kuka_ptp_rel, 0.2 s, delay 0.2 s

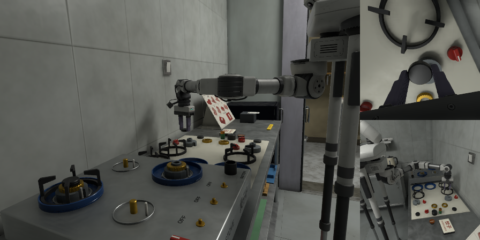R joints -48 93 90 90 87 89 -111, 801 25 114, 1 0 -100, 93 -36 1, 41. Torso joints 687. Base. Camera 306 1103 372, 43 -89 -18, -90 -43 -5

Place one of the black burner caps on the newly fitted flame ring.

PTP_REL {A1 -6.72, A2 0.52, A3 -1.02, A4 3.55, A5 -1.06, A6 0.67, A7 6.57}
GRIP(30.9)
